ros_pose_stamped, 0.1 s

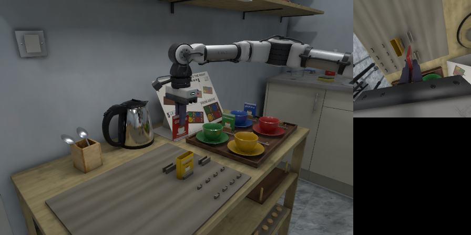R 652 472 186, 0 0 -100, 98 20 0, 5. Base. Camera 10 827 461, 83 -44 -34, -47 -88 -1
pose: {position: {x: 0.6517, y: 0.4716, z: 0.1862}, orientation: {x: 0.633, y: 0.774, z: 0.002, w: 0.000}}
gripper: {position: 0.0055}
base: {forward: 0.0000, left: 0.0000, turn_left: 0.000}

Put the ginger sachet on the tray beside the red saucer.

pose: {position: {x: 0.6598, y: 0.4149, z: 0.2002}, orientation: {x: 0.682, y: 0.731, z: -0.001, w: -0.003}}
gripper: {position: 0.0004}
base: {forward: -0.0001, left: 0.0002, turn_left: 0.000}
